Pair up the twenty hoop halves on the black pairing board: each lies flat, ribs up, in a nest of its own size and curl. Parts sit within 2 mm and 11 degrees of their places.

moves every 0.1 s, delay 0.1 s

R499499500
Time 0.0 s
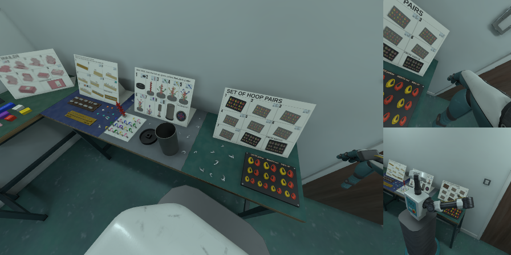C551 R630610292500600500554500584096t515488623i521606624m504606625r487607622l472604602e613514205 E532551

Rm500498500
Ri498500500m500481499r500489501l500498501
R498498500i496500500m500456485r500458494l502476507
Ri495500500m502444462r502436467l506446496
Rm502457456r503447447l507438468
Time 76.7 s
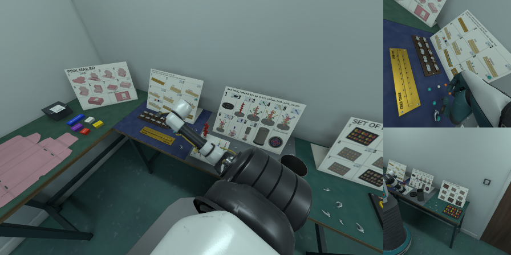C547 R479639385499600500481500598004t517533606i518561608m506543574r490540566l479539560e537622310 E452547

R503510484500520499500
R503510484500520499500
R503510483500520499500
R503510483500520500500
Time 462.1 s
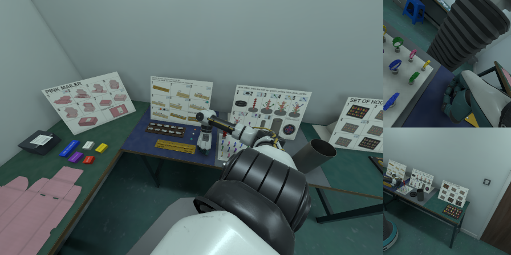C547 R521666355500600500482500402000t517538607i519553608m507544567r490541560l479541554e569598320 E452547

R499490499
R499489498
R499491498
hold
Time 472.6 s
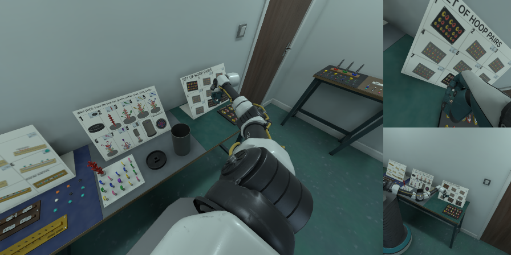C547 R542635434504599490463510592000t519539606i519552608m507545566r490542559l478541553e556585336 E452547

R516507499500520499500
R518507495500520499500
R518507492501520500500
R518507490501521500500
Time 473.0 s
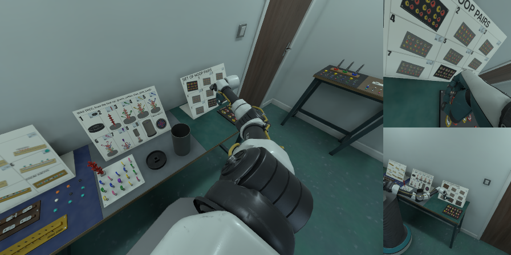C547 R548639435501599489490511599000t519539606i519552608m507545566r490542559l478541553e557586335 E452547

R518506489502521500500
R517506489502520499500
R518507487502520499500
R518507487502520500500
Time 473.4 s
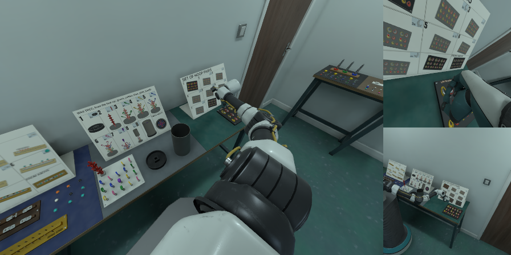C547 R556642432499600491518509598000t519539606i519552608m507545566r490542559l478541553e565586331 E452547

R519507486502520500500
R519507486502520499500
R519509486502520498500
R519510485503520498500t499503499l500500499
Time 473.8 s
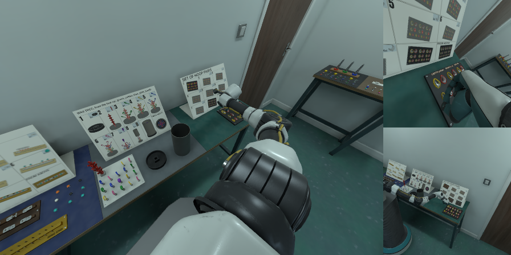C547 R563646427498600495544506589000t519539606i519552608m507545566r490542559l478541553e571584327 E452547

R520511485503520498500
R520511486502519498500
R518513487501518499500
R513513489501515499500
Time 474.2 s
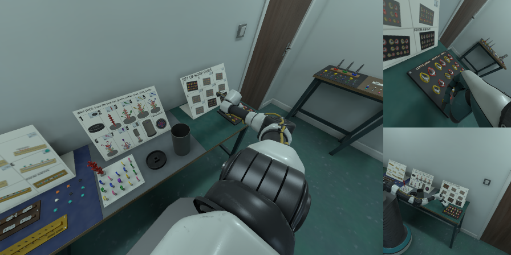C547 R571651422499600499567501574000t518539606i519552608m507545566r490542558l478541553e573586325 E452547

R508511492501511499500
R504507495500507499500
R502504496500504500500
hold
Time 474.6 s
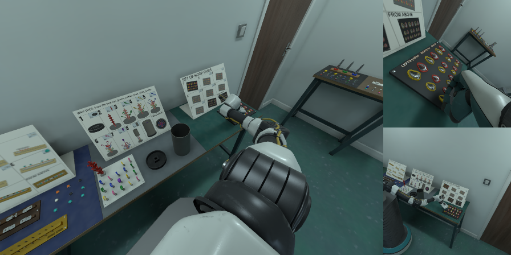C547 R575656420500600500578500562000t518539606i519552608m507545566r490542558l478541553e570591324 E452547

hold
hold
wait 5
R499498499
hold
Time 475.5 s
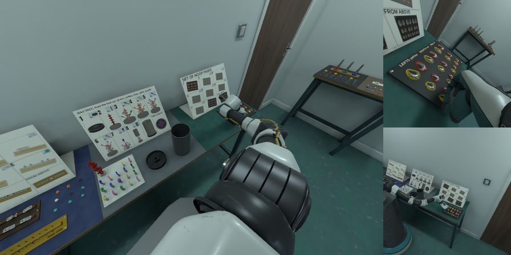C547 R576657419500600500580500561000t518539606i519552608m507545566r490542558l478541553e570592324 E452547

hold
hold
R499498498501508500500
R499499498501514500500
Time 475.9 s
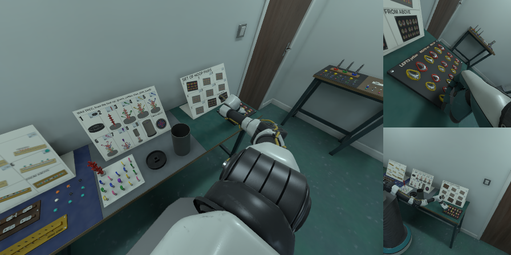C547 R576657419500600500580500561000t518539606i519552608m507545566r490542558l478541553e569592324 E452547

R498500498500517499500
R497501498500516499500
R497504498500511500500
R498506497
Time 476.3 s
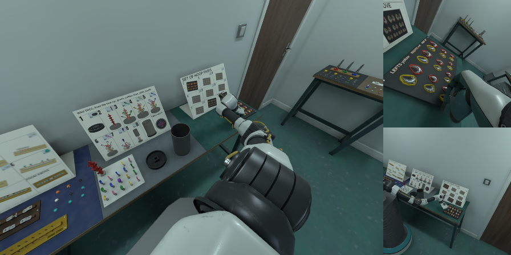C547 R575658419500600500590500543000t518539606i519552608m507545566r490542558l478541553e560597327 E452547

R500506497
R500505498
R500503498
R499502498i501496497
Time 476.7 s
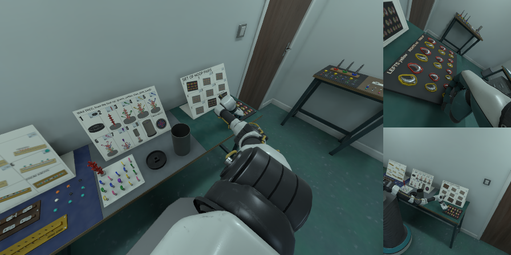C547 R575661419500600500592500539000t518539606i519552608m507545566r490542558l478541553e556599328 E452547

hold
hold
hold
R500498498t500501499i500498498
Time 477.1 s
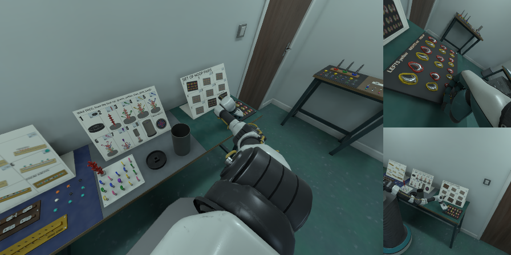C547 R575662419500600500592500539000t518539606i520552608m507545566r490542558l478541553e555599328 E452547

Rt501500500i499500500
Rt500498500i500502500
Rt500495500i500505500
Rt500493501i500510500m500499502r500500502l500500502
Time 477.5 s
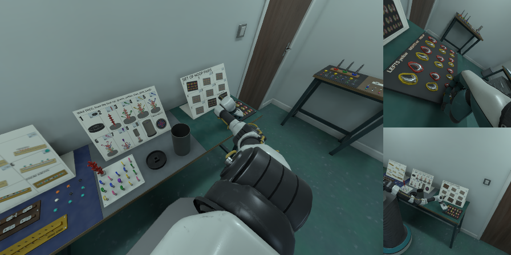C547 R575663419500600500592500539000t518538606i519552608m507545566r490542558l478541553e555599328 E452547

Rt500496500i499508500m500499505r500498503l501499504
Ri499504500m499500506r500498504l500500503
Rm499500506r500500502l500500503
Rt499500500r500500502l500500502
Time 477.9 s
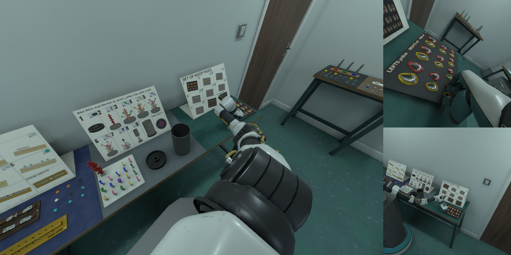C547 R575663419500600500592500539005t518533607i519561608m507544570r490541561l478540556e555599328 E452547

Rm500500502r500499503
Ri499500500m500500501r500499503l501500501
Rr500500502l501500501
Rr500500501
